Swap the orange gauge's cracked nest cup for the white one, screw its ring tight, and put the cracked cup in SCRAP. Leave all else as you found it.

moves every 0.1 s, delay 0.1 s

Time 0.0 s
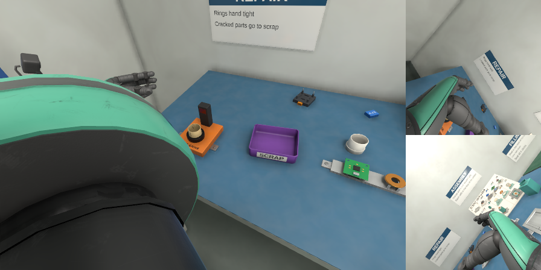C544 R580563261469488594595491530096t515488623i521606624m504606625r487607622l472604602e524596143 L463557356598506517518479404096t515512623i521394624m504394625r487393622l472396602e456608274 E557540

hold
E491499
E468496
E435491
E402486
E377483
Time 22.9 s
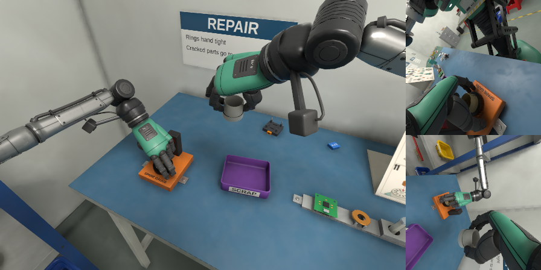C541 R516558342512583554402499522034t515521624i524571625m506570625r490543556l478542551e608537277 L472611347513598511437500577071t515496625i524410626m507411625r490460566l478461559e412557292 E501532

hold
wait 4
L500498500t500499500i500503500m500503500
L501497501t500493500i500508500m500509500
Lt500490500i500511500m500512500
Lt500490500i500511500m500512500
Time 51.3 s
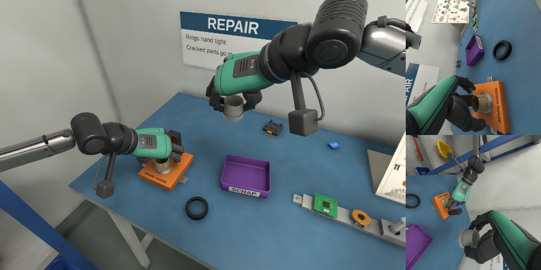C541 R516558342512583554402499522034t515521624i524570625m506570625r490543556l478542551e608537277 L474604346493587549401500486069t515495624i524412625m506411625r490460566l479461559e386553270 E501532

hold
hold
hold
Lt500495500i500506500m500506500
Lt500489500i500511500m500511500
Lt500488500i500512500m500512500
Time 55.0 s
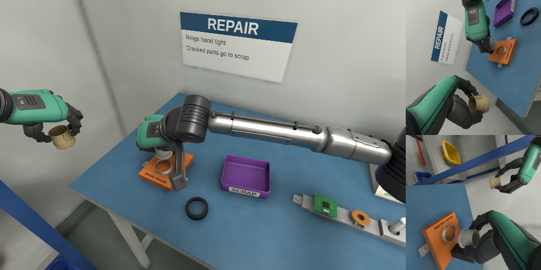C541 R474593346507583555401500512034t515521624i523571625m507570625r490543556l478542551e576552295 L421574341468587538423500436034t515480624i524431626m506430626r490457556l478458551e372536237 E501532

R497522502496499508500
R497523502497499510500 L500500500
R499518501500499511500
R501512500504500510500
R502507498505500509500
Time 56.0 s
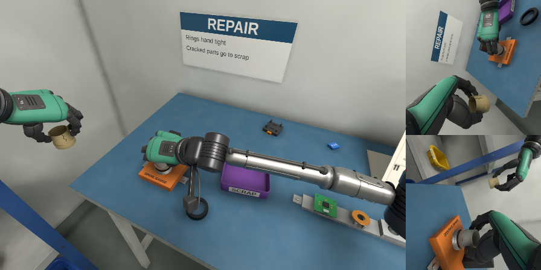C541 R472604347485580559404475510034t515521624i523571625m507570625r490543556l478542551e582566287 L421575341468587538423500436034t515480624i524431626m506430626r490457556l478458551e372536237 E501532

hold
hold
R499502500
R498503500
R500502499
R503501498
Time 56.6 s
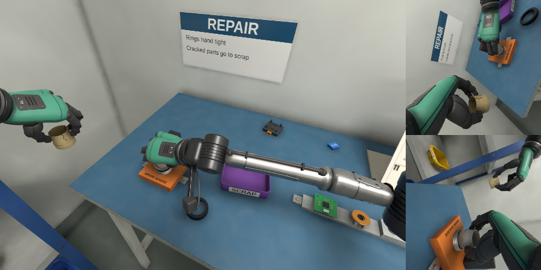C541 R472605347485580559404475510034t515521624i523571625m507570625r490543556l478542551e581567287 L421575341468587538423500436034t515480624i524431626m506430626r490457556l478458551e372536237 E501532

R504500498499500499500
R502500498497500497500
R499500501494500493500t502516497m499493498
R496501503491500489500
R495502503490500487500e478475517
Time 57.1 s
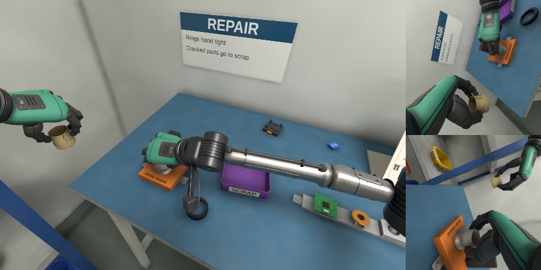C541 R473605346489583555403480511034t515521624i523571625m507570625r490543556l478542551e580564289 L421575341468587538423500436034t515480624i524431626m506430626r490457556l478458551e372536237 E501532

R495502503491500487500
R497503502494500491500
R498504500497500496500
R499504500
R499504500
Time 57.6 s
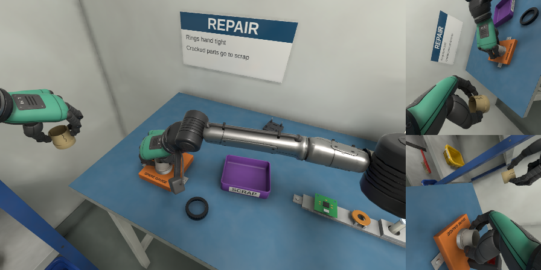C541 R471608347505590543401500512034t516521624i523571625m506570625r490543556l478542551e571556295 L421575341468587538423500436034t515480624i524431626m506430626r490457556l478458551e372536237 E501532

R499503500
hold
hold
R500500500
hold
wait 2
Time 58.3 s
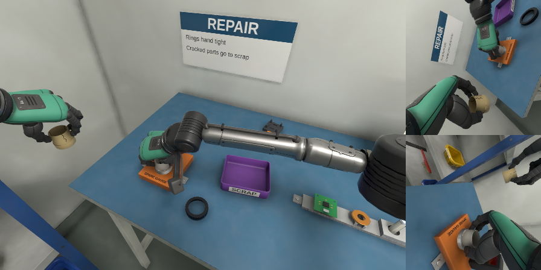C541 R471608348505590543401500512034t515521624i523570625m506569625r490543556l478542551e571556295 L421574341468587538423500436034t515480624i524431626m506430626r490457556l478458551e372536237 E501532

R500500500
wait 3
Rt500513498i500494499m500495499
Rt500505500i500498500m500498500
Rt500499500i500501500m500501500
Rt500499500
R500500500t500498500i500502500m500502500
Rt500498500i500502500m500502500
Rt500495500i500505500m500506500r500500501l500500501
Rt500491500i500511500m500512500r500497503l500498504
Rt500487500i500514500m500515500r500498506l500499503
Rt500491500i500511500r500500504l501498505
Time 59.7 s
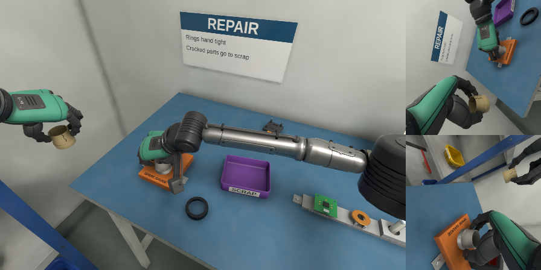C541 R471608348505590543401500512053t515512625i523580625m506580625r490541558l478541553e571556295 L421574341468587538423500436034t515480624i524431626m506430626r490457556l478458551e372536237 E501532

Ri500506500r500500503l500500503
Rr500500502l500500503
R500498500r500500502l500500502 Lt500483497i498509498m500508498
R500491500r500500502
R501482499r500500502l501500501
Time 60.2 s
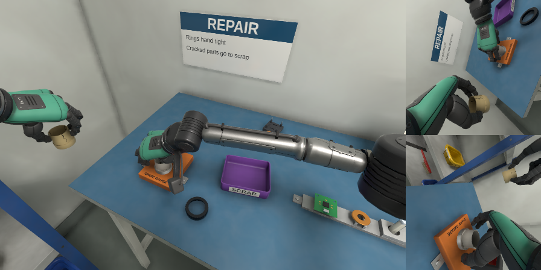C541 R471608348505590543401500512068t515505625i524588626m506588625r490541563l478540558e571556295 L421574341468587538423500436034t515480624i524432626m506430626r490457556l478458551e372536237 E501532

R506475492r500500502l501500501
R513472484499499500500r500500502
R523482473498498500500r500499501
R531495464498497500500r500499501l500499501
R534501460497497500500m501501500e540498484
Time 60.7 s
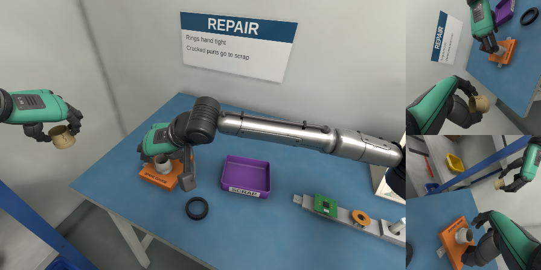C541 R477597341504591542401500511068t515505625i524588626m506588625r490541566l479540559e579552294 L421575341468587538423500436034t514480625i524432626m506429626r490457556l478458551e372536237 E501532

R533502460497497500500
R530502463497497500500
R528502466497498499500
R524502471498498499500
R520502477498498499500
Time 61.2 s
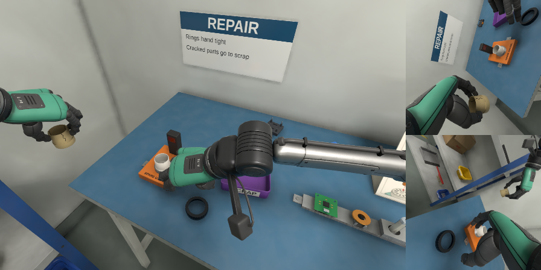C541 R494598318502592539400500505069t515505625i524588626m507589625r490540566l479539560e599552283 L421574341468587538423500436034t514480625i524432626m506429626r490457556l478458551e372535237 E501532

R512502486
hold
hold
hold
R498508503495499500500t500499500i500501500m500501500
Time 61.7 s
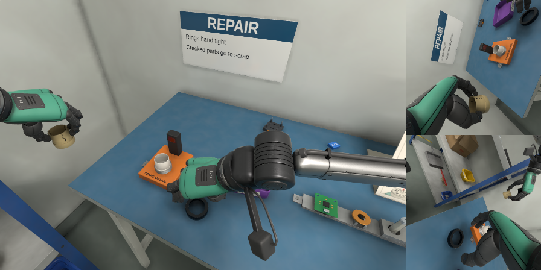C541 R499598313502593537400500504069t515505625i524588626m507589625r490540566l479539560e604551279 L421574341468587538423500436034t514480625i524432626m506429626r490457556l478458551e372535237 E501532

R496516507491499501500
R494521509488499501500i500501500
R494523509487499500500
R496524507491499500500e489506506
R498524504496499500500 Lt502483496
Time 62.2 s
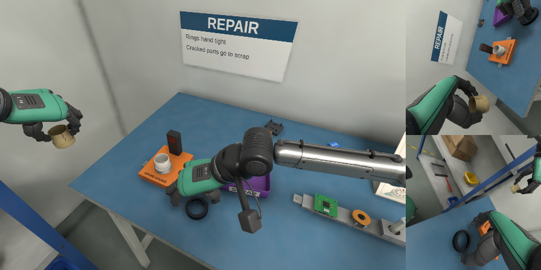C541 R496608317501598519400500502070t515504625i524589626m507589625r490540566l479539560e600554281 L421574341468587538423500436034t514480625i524432626m506429626r490457556l478458551e372535237 E501532

R499521502
R500517500
R500509500
hold
R500501500i500501500
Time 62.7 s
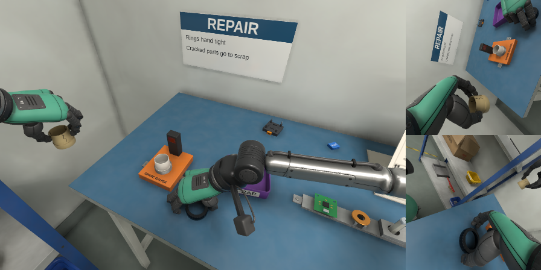C541 R495617317500598518400500501070t515504625i524589625m507590625r490540566l479539560e597558282 L421574341468587538423500436034t515479624i524431626m506429626r490457556l478458551e372536237 E501532

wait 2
R500502500
R500503500i500502500
R500505500
R500500500
Ri501504500
R500500501
R501500500500500500500i501501500
